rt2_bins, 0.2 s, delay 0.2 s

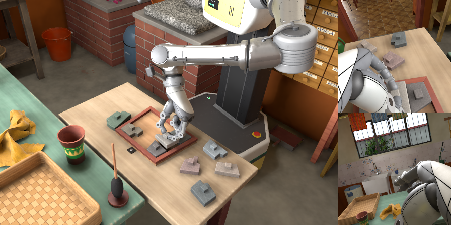R 512 -101 1009, 42 75 -51, 89 -23 39, 104, tips 9 -10 133, 25 112 135, 7 113 135, -11 113 131. L 632 336 730, 45 -4 -89, 25 -95 17, 3, tips 18 -38 122, 20 -65 124, 7 -48 68, -11 -47 60. Camera 1040 878 1365, -47 -62 -63, -81 58 4

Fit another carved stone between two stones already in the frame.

0 128 128 128 128 128 128 0 128 128 128 128 128 128 128 128 128 128 128 128 128 128 124 128 128 128 255 128 128 128 128 128 128 128 128 128 128 128 128
